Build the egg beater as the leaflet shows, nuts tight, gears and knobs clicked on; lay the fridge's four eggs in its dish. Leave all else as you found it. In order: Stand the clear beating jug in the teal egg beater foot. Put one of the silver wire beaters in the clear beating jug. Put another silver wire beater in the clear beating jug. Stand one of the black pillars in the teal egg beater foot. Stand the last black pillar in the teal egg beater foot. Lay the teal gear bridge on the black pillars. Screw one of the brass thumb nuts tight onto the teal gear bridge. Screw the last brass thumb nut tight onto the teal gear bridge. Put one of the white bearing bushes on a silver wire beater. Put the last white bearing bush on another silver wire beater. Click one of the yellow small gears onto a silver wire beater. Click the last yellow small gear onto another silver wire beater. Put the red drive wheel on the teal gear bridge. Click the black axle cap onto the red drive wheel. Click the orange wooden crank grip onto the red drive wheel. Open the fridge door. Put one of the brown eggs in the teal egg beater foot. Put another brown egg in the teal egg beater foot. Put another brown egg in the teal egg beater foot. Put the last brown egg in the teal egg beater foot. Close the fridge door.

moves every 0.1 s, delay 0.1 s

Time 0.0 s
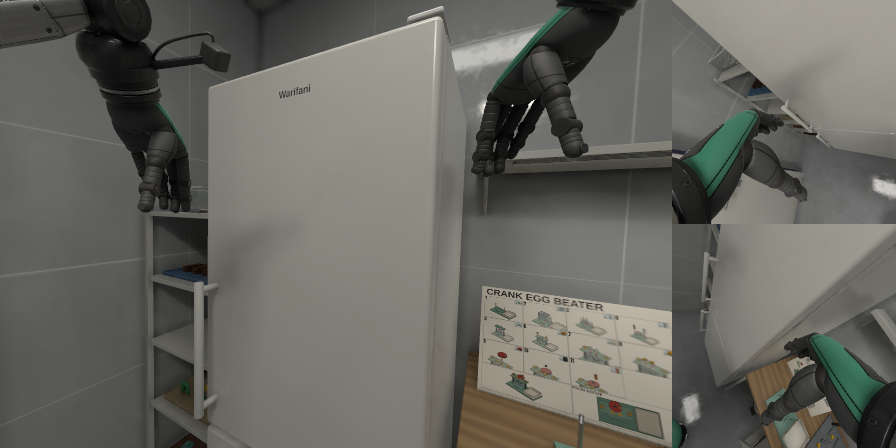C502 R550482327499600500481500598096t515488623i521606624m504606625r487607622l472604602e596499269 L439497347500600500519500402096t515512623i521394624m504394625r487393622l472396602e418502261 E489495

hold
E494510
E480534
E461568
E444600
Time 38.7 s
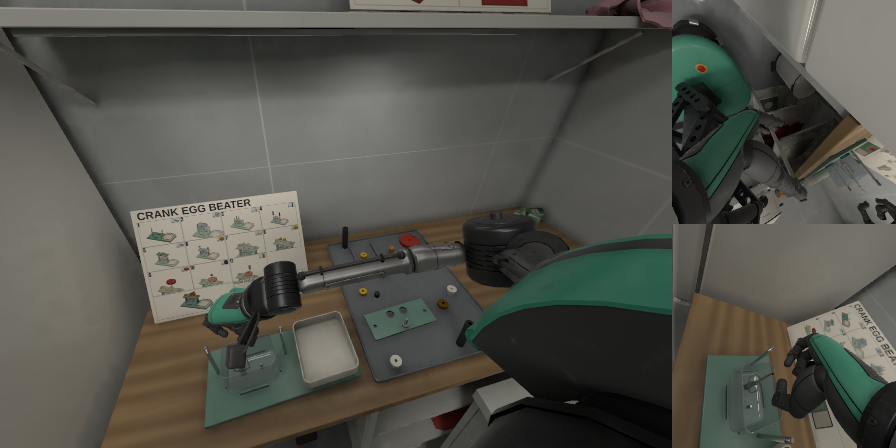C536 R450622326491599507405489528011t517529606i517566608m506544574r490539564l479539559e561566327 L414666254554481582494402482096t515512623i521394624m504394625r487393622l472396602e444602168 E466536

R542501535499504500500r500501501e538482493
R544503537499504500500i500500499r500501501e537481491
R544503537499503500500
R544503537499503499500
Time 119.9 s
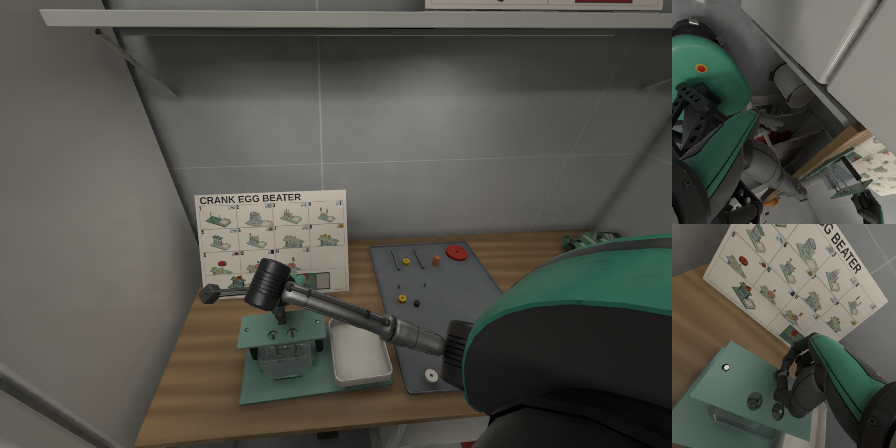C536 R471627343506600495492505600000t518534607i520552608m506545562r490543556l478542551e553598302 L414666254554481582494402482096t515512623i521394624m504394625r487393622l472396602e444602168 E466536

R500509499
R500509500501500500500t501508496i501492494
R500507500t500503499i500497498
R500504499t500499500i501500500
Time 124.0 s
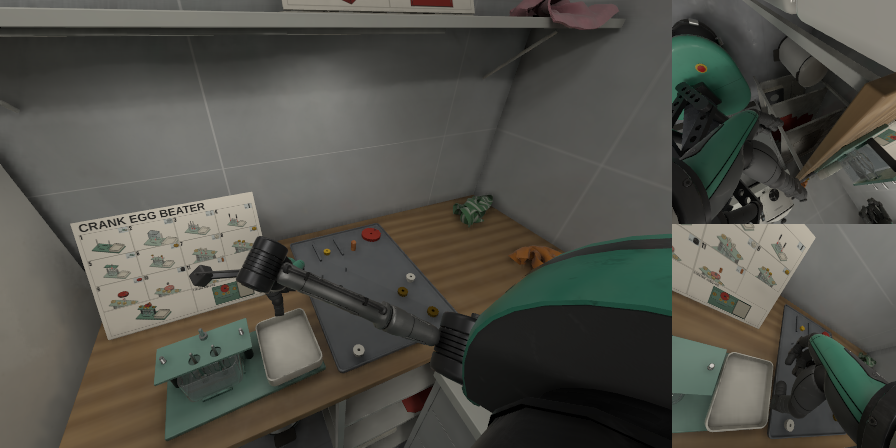C536 R471616343506600496492504600015t517526606i517569608m506543575r490540566l479539560e550597304 L414666254554481582494402482096t515512623i521394624m504394625r487393622l472396602e444602168 E466536

Rt500494509i500508511m499501511
Rt500481517i501522517m498511532
Rt499470515i505531513m499540546
Rt500471507i505526504m501559536
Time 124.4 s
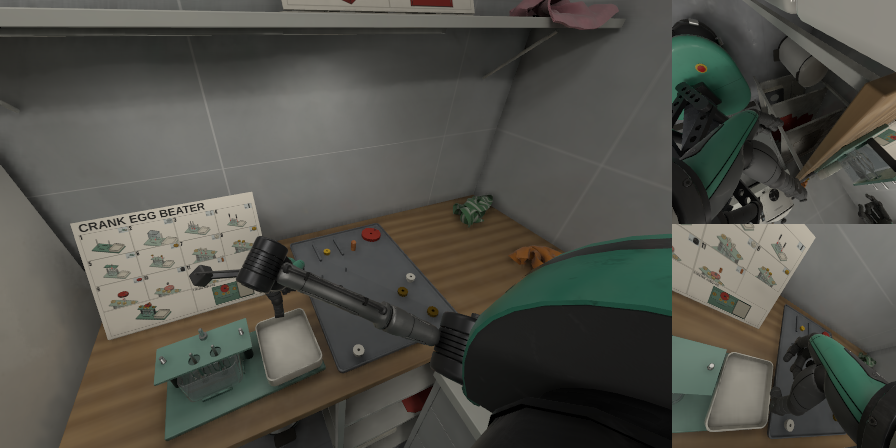C536 R471616343506600496492504600039t518513620i517586623m505548599r490540566l479539560e550597304 L414666254554481582494402482096t515512623i521394624m504394625r487393622l472396602e444602168 E466536

Rt498481500i506513499m502546517
Ri503504499m502527502
hold
hold
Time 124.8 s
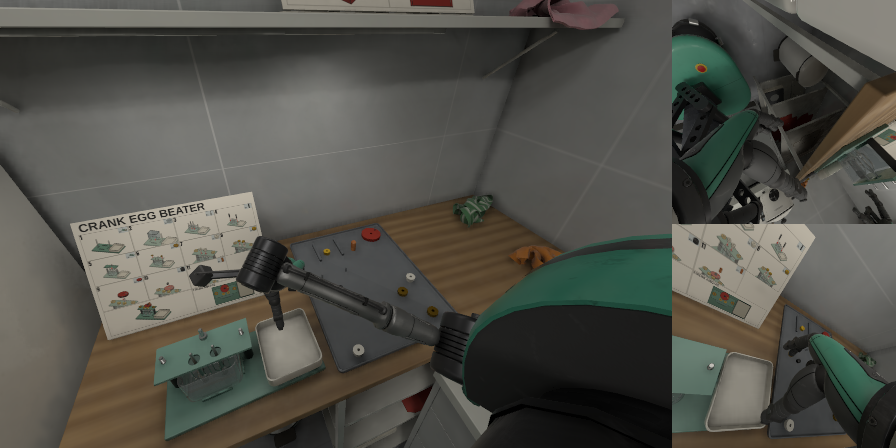C536 R471616343506600496492504600096t516489623i523605624m506602626r490540566l479539560e550597304 L414666254554481582494402482096t515512623i521394624m504394625r487393622l472396602e444602168 E466536

hold
Re505491511
Re511480524
R500499501e513472531
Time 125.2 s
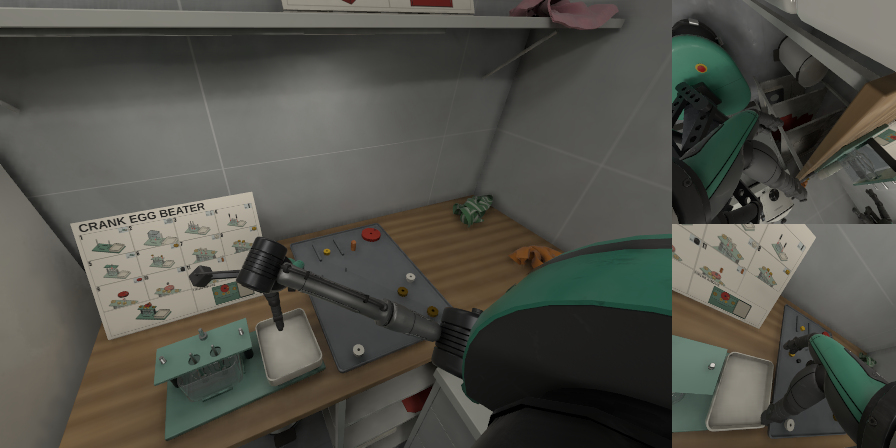C536 R471617343506600496492504600096t515488623i524606624m507606625r490540566l479539560e551596306 L414666254554481582494402482096t515512623i521394624m504394625r487393622l472396602e444602168 E466536

Re511469530
Re509468528
Re507468525
Re505467523
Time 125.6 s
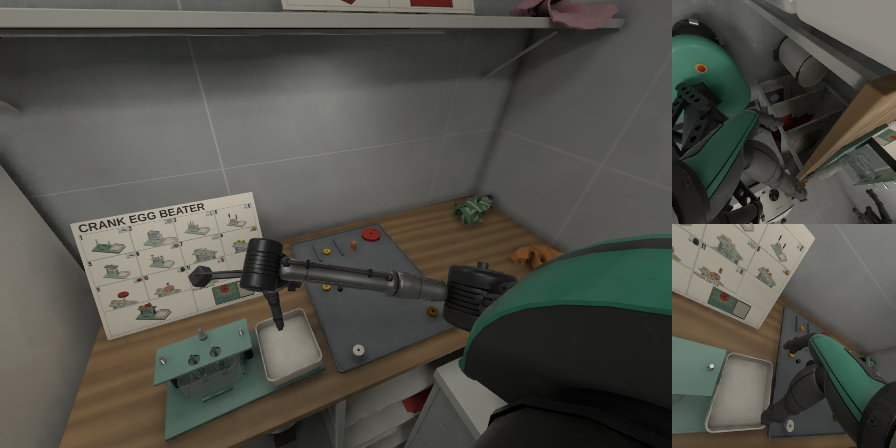C536 R471617343506600496492504600096t515488623i524606624m507606625r490540566l479539560e555583318 L414666254554481582494402482096t515512623i521394624m504394625r487393622l472396602e444602168 E466536

Re503466521
Re502466519
R500500500e500466517
Re498467515
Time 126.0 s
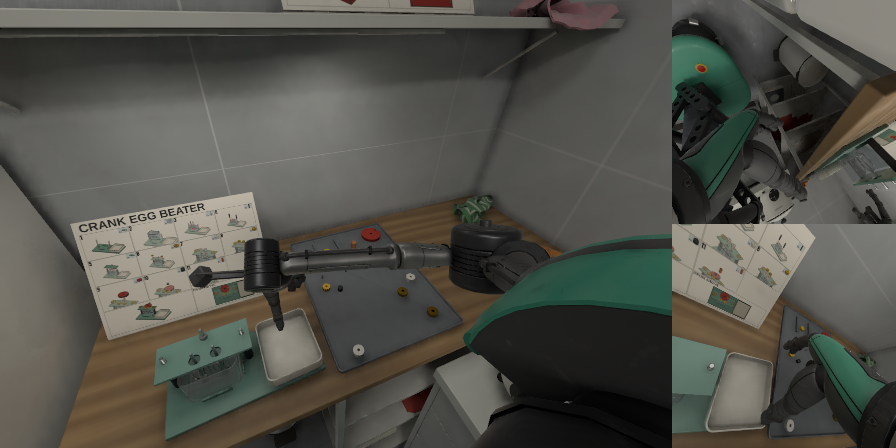C536 R471617343506600496492504600096t515488623i524606624m507606625r490540566l479539560e556570327 L414666254554481582494402482096t515512623i521394624m504394625r487393622l472396602e444602168 E466536

hold
hold
hold
hold
hold
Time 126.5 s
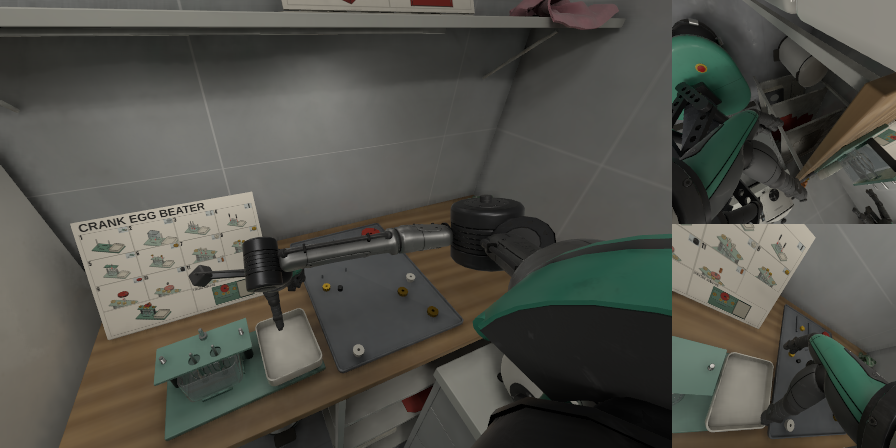C536 R471616343506600496492504600096t515488623i524606624m507606625r490540566l479539560e556561331 L414666254554481582494402482096t515512623i521394624m504394625r487393622l472396602e444602168 E466536

R514504507t500509501i500493501m500496500e515495499
R529509514500500501500t500514501i500487501m500490500e530492496
R540513519501500501500t500516501i500486501m500487500e541491492
R545515521501500501500t500513500i500488500m500488500e543490489
